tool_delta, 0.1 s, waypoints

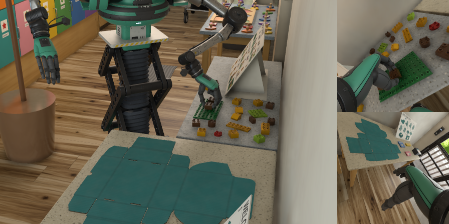R -413 602 1537, 0 100 0, 44 0 -90, 96, tips 15 -12 123, 21 106 124, 4 106 125, -13 107 122, -28 104 102. L 188 815 1758, 4 100 0, -95 4 32, 26, tips 15 -27 124, 23 -67 125, 7 -67 125, -10 -43 56, -22 -42 51. Base. Camera 843, 1 44 90, 100 -2 0

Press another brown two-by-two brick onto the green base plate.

R500500500 L500500511500500500485t503470489i498515495m499516494r500500500l500500500 B500500499
